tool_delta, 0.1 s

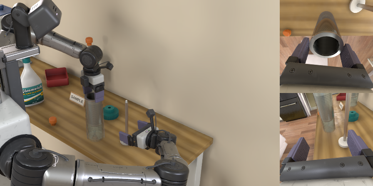R -23 920 1273, -73 14 67, 67 1 74, 94. L -184 842 1419, 0 100 0, 63 0 -78, 76. Base. Camera 1061, 1 51 86, 100 -1 0

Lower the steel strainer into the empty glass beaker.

R500500500 L500500503500500500512
